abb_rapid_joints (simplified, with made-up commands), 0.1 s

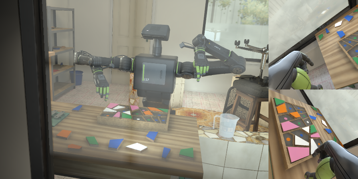R joints 111 74 -101 122 96 -57 5, 417 -235 93, 0 0 -100, 73 68 1, 30, tips 15 16 125, 15 77 126, 6 43 74, -10 41 65, -21 40 59. L joints 131 73 -80 133 97 -106 70, 323 283 245, 0 1 -100, -98 -21 0, 39, tips 15 -10 124, 14 -84 125, 6 -44 74, -10 -40 66, -22 -39 59. Torso joints 321. Base. Camera 1759 273 559, -93 -23 -28, -25 97 5
T_ROB_R: MoveAbsJ [110.9,74.5,-101.5,122.2,96.1,-57.2,5.3], v10, fine, tool0;
T_ROB_R: g_MoveTo 29.7;
T_ROB_R: Set_thumb [14.7,15.6,124.8];
T_ROB_R: Set_index [14.7,77.5,125.6];
T_ROB_R: Set_middle [6.2,43.1,73.8];
T_ROB_R: Set_ring [-9.8,40.8,65.2];
T_ROB_R: Set_little [-21.4,39.8,58.7];
T_ROB_L: MoveAbsJ [131.4,72.9,-80.5,132.7,97.1,-106.1,69.5], v10, fine, tool0;
T_ROB_L: g_MoveTo 39.2;
T_ROB_L: Set_thumb [14.9,-9.5,124.3];
T_ROB_L: Set_index [14.4,-83.9,125.5];
T_ROB_L: Set_middle [6.4,-43.5,74.0];
T_ROB_L: Set_ring [-9.9,-40.1,66.0];
T_ROB_L: Set_little [-21.8,-39.4,59.1];
Set_torso [320.6];
Set_base [0.0,0.0,0.0];

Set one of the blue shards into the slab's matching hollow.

T_ROB_R: MoveAbsJ [112.8,76.9,-102.3,127.4,80.1,-63.0,34.8], v300, fine, tool0;
T_ROB_R: Set_thumb [14.6,15.2,124.8];
T_ROB_R: Set_index [14.7,77.6,125.6];
T_ROB_R: Set_middle [6.2,43.2,74.1];
T_ROB_R: Set_ring [-9.8,40.3,65.6];
T_ROB_R: Set_little [-21.4,38.8,59.4];
T_ROB_L: MoveAbsJ [131.5,72.8,-80.5,132.6,97.1,-106.2,69.5], v10, fine, tool0;
T_ROB_L: Set_thumb [14.8,-9.6,124.3];
T_ROB_L: Set_index [14.5,-84.1,125.5];
T_ROB_L: Set_middle [6.4,-43.5,74.1];
T_ROB_L: Set_ring [-10.0,-40.2,65.7];
T_ROB_L: Set_little [-21.6,-39.3,59.2];
Set_base [0.0,0.1,0.0];
